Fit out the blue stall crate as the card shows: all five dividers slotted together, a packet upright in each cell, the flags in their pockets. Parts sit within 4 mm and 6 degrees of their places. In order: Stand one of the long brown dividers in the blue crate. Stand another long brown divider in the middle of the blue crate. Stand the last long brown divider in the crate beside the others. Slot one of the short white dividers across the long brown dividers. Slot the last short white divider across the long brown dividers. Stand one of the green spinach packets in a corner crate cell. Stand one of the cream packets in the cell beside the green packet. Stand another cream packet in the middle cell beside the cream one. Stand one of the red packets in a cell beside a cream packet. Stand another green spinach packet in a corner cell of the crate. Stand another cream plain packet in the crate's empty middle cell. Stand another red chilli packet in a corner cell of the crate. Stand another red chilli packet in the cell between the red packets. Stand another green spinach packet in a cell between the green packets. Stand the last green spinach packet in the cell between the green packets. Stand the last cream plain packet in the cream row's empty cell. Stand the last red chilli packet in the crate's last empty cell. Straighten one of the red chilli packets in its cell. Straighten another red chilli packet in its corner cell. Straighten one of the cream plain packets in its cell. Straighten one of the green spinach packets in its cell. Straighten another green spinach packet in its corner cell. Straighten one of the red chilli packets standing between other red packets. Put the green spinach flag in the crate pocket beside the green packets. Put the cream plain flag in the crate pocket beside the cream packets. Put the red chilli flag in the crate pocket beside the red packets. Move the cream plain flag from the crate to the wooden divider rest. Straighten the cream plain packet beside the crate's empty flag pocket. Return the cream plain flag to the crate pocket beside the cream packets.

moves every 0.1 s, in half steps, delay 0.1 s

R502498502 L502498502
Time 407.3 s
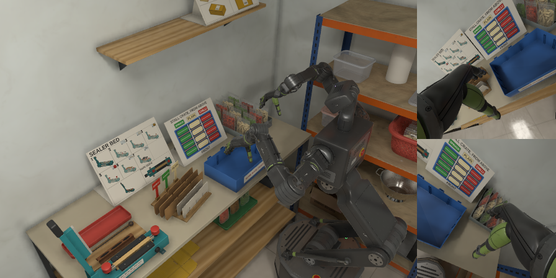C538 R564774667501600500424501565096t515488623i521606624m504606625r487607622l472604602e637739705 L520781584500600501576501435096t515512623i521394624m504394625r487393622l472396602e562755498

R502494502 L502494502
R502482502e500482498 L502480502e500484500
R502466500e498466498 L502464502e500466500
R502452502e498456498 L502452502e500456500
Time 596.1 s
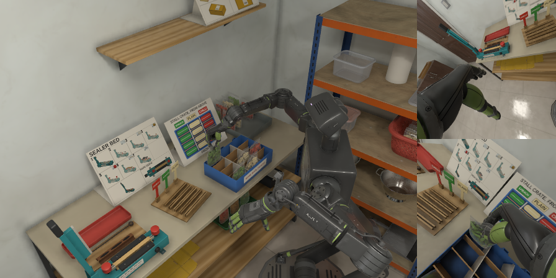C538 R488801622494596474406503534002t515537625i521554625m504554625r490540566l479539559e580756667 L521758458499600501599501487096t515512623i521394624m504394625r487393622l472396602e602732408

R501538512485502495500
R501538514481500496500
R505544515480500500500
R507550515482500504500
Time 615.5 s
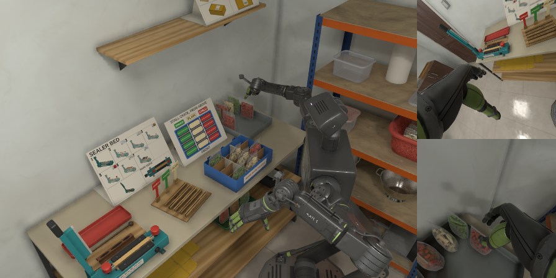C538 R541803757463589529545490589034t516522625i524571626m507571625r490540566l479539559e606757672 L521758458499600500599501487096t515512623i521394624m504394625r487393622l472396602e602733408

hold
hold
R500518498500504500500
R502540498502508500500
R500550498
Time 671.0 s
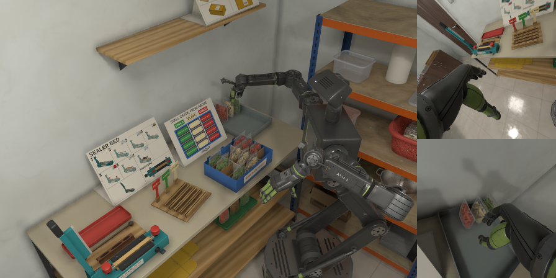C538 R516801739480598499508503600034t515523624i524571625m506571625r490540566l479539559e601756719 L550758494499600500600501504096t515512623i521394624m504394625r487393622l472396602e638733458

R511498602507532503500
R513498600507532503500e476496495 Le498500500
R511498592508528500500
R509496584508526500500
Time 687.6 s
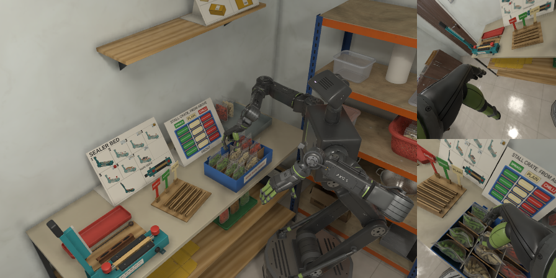C538 R511802624496594467414513550034t515523624i523571625m506571626r490540566l479539559e559754699 L550758494499600501600501504096t515512623i521394624m504394625r487393622l472396602e638733458

R501498604504532499500
R501498604506532499500
R501500604506532499500
R499500604506532501500
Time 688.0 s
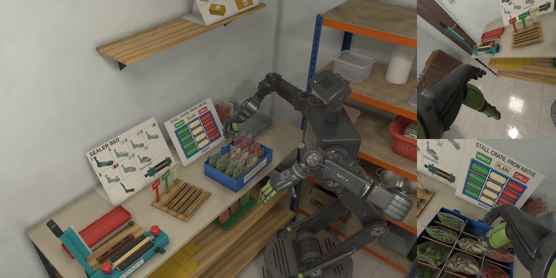C538 R511801648489595472429512570034t515523624i523571625m506571626r490540566l479539559e572754709 L550758494499600501600501504096t515512623i521394624m504394625r487393622l472396602e638733458

R501500604506532501500
R501498604506532499500
R501498602504532499500
R501498602504532499500
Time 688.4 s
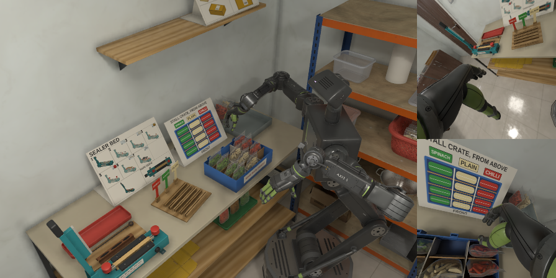C538 R511802671483596479448509585034t515523624i523571625m506571626r490540566l479539559e584755715 L550758494499600501600501504096t515512623i521394624m504394625r487393622l472396602e638733458

R501498602506532501500
R499498602506532501500
R499498600504532499500
R501498602504532499500
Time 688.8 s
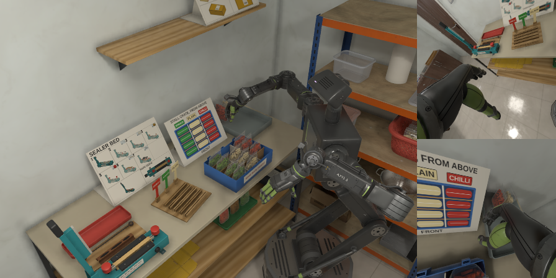C538 R511801694479597487471506595034t515523624i523571625m506571626r490540566l479539559e592755718 L550758494499600501600501504096t515512623i521394624m504394625r487393622l472396602e638733458

R501498602506532501500
R501498602506532501500
R499500600506532499500e502496500
R499498600506532499500e496494501
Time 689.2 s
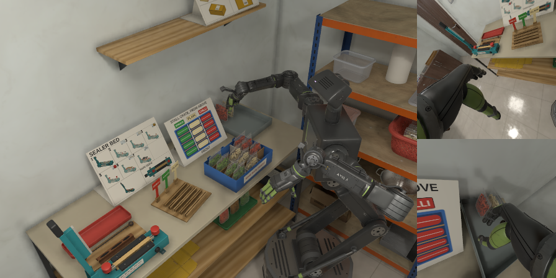C538 R511801717477597496495503600034t515523624i523571625m506571626r490540566l479539559e596756718 L550758494499600501600501504096t515512623i521394624m504394625r487393622l472396602e638733458

R499498600506532501500e492498500
R499498600506532501500e485502499
R499496600506532499500e476500495
R498496598506530499500e470498494
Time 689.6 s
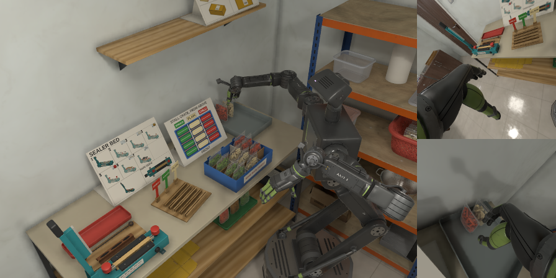C538 R511801740478597505519500598034t515523624i523571625m506571626r490540566l479539559e594755718 L550758494499600500600501504096t515512623i521394624m504394625r487393622l472396602e638733458

R498498590506528501500e467498490
R499498582504526501500e465498489 Le500498502
R499500566504522501500
R498502547504516501500
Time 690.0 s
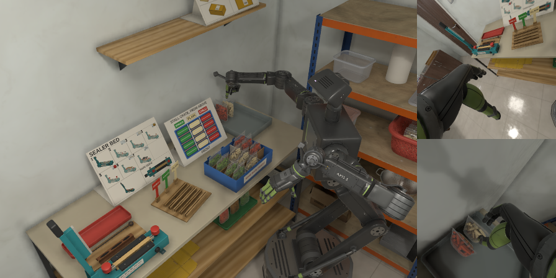C538 R511802760480597512539497592034t515523624i523571625m506571626r490540566l479539559e587755716 L550758494499600500600501504096t515512623i521394624m504394625r487393622l472396602e638732458

R499500525
R499498506502502500500
hold
hold
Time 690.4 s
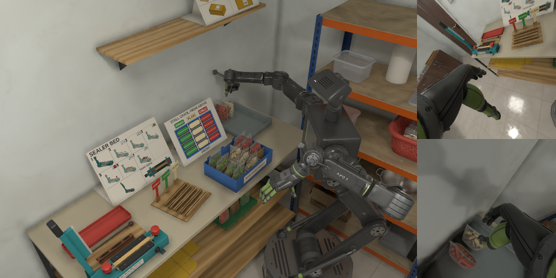C538 R510802765481597514544496590034t515523624i523571625m506571626r490540566l479539559e583755714 L550758494499600500600501504096t515512623i521394624m504394625r487393622l472396602e638732458

hold
hold
hold
R499498496
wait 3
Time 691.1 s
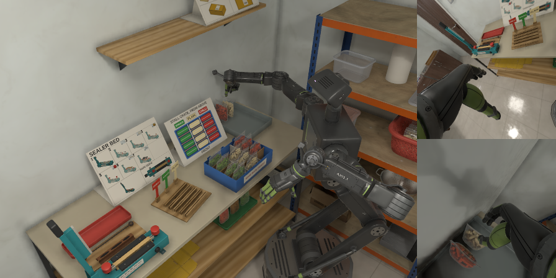C538 R510802765481597514544495590034t515523624i523571625m506571626r490540566l479539559e583755714 L550758494499600500600501504096t515512623i521394624m504394625r487393622l472396602e638732458

R499518494500502502500
R496540493
R497552495
R498554498
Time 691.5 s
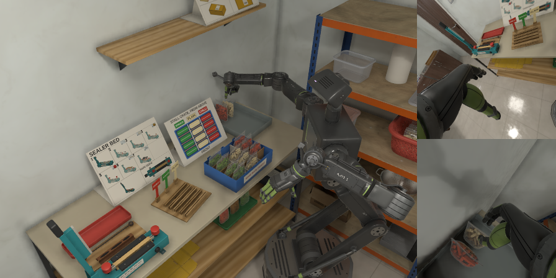C538 R510807764480597515545496589034t515523624i523571625m506571626r490540566l479539559e582756714 L550758494499600500600501504096t515512623i521394624m504394625r487393622l472396602e638732458

R500548500
R502536498
R502518498
hold
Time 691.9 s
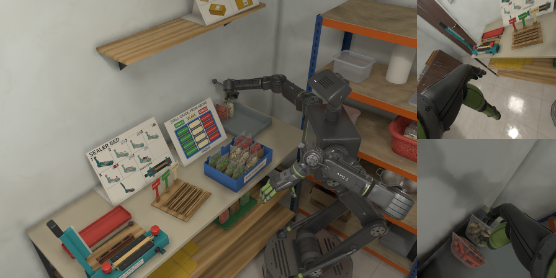C538 R509818764480597515545496589034t515523624i523571625m506571626r490540566l479539559e581759713 L550758494499600500600501504096t515512623i521394624m504394625r487393622l472396602e638732458

hold
R500498498
Rt500508500i498493500m498493500
Rt500519500i499493501m497491501
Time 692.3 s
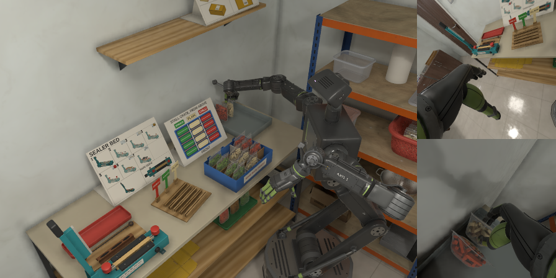C538 R509818764480597515545496589034t515523624i523571625m506571626r490540566l479539559e581760713 L550758494499600500600501504096t515512623i521394624m504394625r487393622l472396602e638732458

R502498500t500517499i499493500m498490500
Ri499492500m500489498
Ri499491499m501489497
Ri499491499
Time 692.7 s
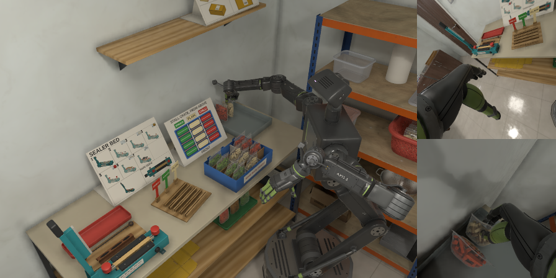C538 R510819764480597515545496589010t515538625i522564626m504561626r490540566l479539559e581760713 L550758494499600500600501504096t515512623i521394624m504394625r487393622l472396602e638732458

Ri499491498
hold
hold
Ri500496499
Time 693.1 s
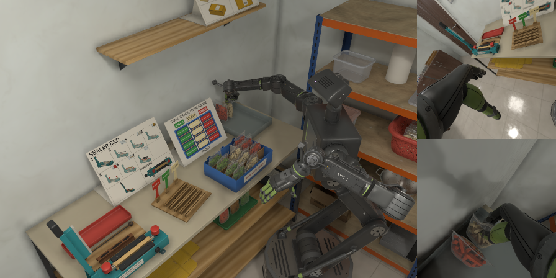C538 R510819764480597515545496589003t515537625i521556625m504555625r490540566l479539559e581760713 L550758494499600500600501504096t515512623i521394624m504394625r487393622l472396602e638732458

hold
hold
R500472498
R500446498
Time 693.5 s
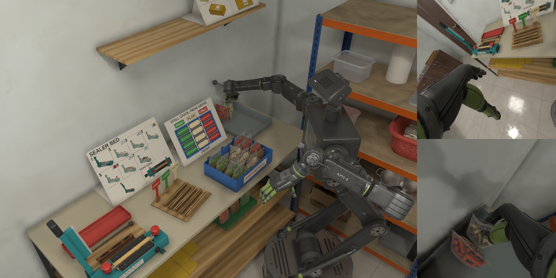C538 R510819764480597515545496589003t514537625i521555625m504555625r490540566l479539559e581760713 L550758494499600500600501504096t515512623i521394624m504394625r487393622l472396602e638732458

R502424498
R502408498
R502398500e500468500 Le500502500
R502394498
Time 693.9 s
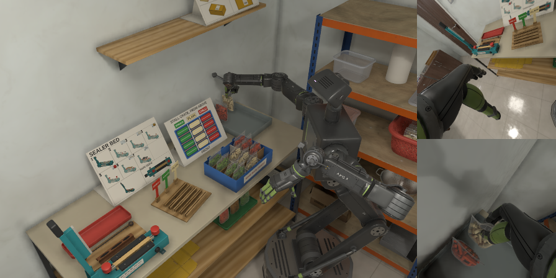C538 R509803764480597515545496589003t514537625i521555625m504555625r490540566l479539559e582756714 L550758494499600500600501504096t515512623i521394624m504394625r487393622l472396602e638732458

R501394487500498500500
R501404473500492500500
R499434447500480500500
R500466420500470500500
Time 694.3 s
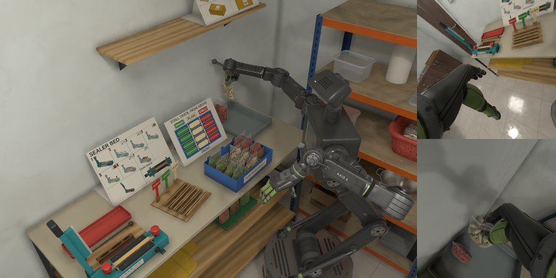C538 R509781761479597514542496591002t514537625i521555625m504554625r490540566l479539559e582750714 L550758494499600500600501504096t515512623i521394624m504394625r487393622l472396602e638733458

R499488408500464498500
R499494406500464500500
R501498406500464500500
R499498406500464498500
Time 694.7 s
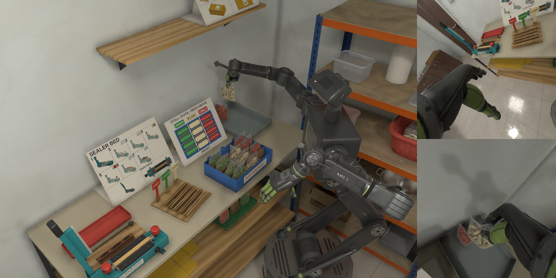C538 R509777743477597509518495598002t514537624i521555625m504554625r490540566l479539559e590751717 L550758494499600500600501504096t515512623i521394624m504394625r487393622l472396602e638733458

R498500404498464498500
R498500404498464500500
R497498407498462500500
R497498407500462498500e502492498
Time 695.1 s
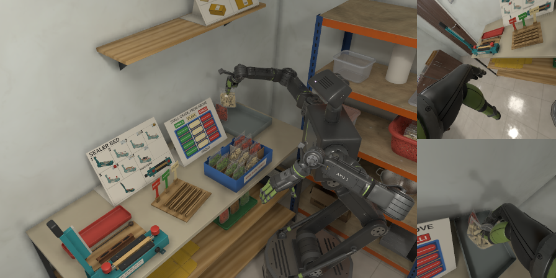C538 R509776722475597503491495599002t514537624i521555625m504554625r490540566l479539559e593752718 L550758494499600500600501504096t515512623i521394624m504394625r487393622l472396602e638733458

R499500406500464498500
R499498406498464500500
R497500407498464500500
R497500409500464498500
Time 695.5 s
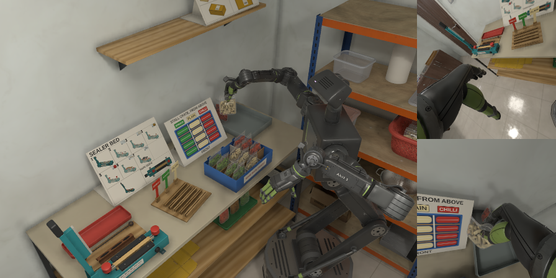C538 R508776701476597496464495593002t514537624i521555625m504554625r490540566l479539559e593751718 L550758494499600500600501504096t515512623i521394624m504394625r487393622l472396602e638733458

R497498409500464498500
R499498406498464500500
R499500408498464500500
R497500409500464500500e471486488
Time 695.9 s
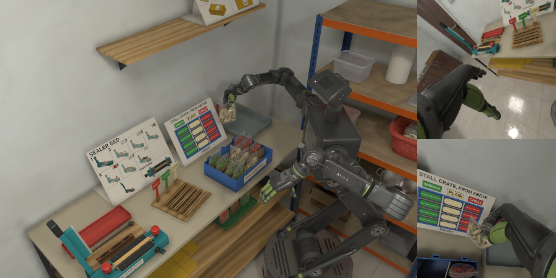C538 R508777680478597490440495580002t514537624i521555625m504554625r490540566l479539559e588750716 L550758494499600500600501504096t515512623i521394624m504394625r487393622l472396602e638733458

R497498409500464500500
R499498408500464500500
R499504408498464500500
R498512413498466500500
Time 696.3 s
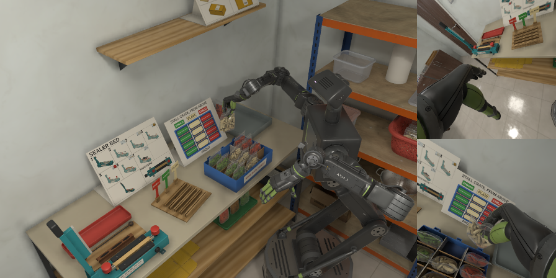C538 R507777660482597485421495561002t514537624i521555625m504554625r490540566l479539559e580747713 L550758494499600500600501504096t515512623i521394624m504394625r487393622l472396602e638733458

R497538439500476500500
R499562467500488500500
R502564489
R502550500498498500500
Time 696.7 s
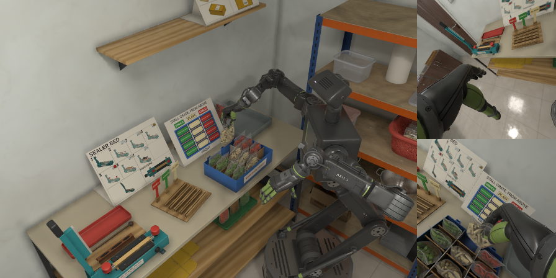C538 R507785645485597482411495545002t514537624i521555625m504554625r490540566l479539559e574749710 L550758494499600501600501504096t515512623i521394624m504394625r487393622l472396602e638733458

R500528502e505506503
Re502498502
hold
hold
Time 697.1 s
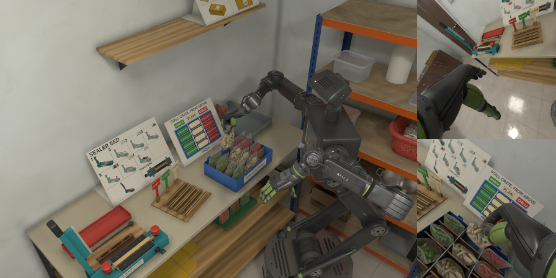C538 R507792645486597480410496544002t515537624i521555625m504554625r490540566l479539559e575751710 L550758494499600500600501504096t515512623i521394624m504394625r487393622l472396602e638733458

hold
hold
R500498502
R501498504
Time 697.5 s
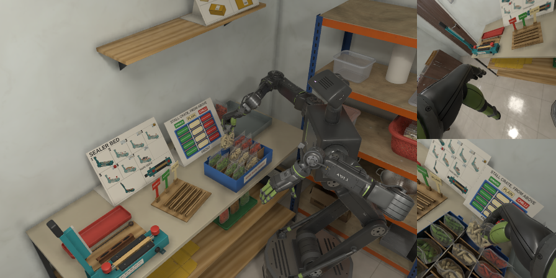C538 R507792645486597481410496544002t515537624i521555625m504554625r490540566l479539559e575751710 L550758494499600501600501504096t515512623i521394624m504394625r487393622l472396602e638733458

hold
hold
hold
R500500500500496500500
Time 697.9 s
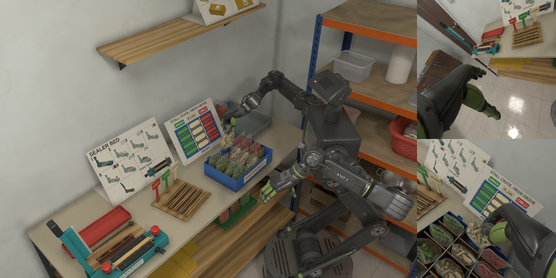C538 R507792646486597481410496544002t515537624i521555625m504554625r490540566l479539559e575751711 L550758494499600501600501504096t515512623i521394624m504394625r487393622l472396602e638733458

R500502500500492500500
R498504500500490498500
R498504502500488498500
R500504500500488500500
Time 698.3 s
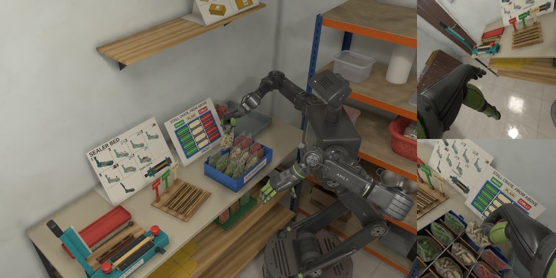C538 R507793645487597480408496540002t515537624i521555625m504554625r490540566l479539559e576752711 L550758494499600501600501504096t515512623i521394624m504394625r487393622l472396602e638733458

R500506500500490500500
R500514500500494498500
R500524500498496498500
R500532502498498498500
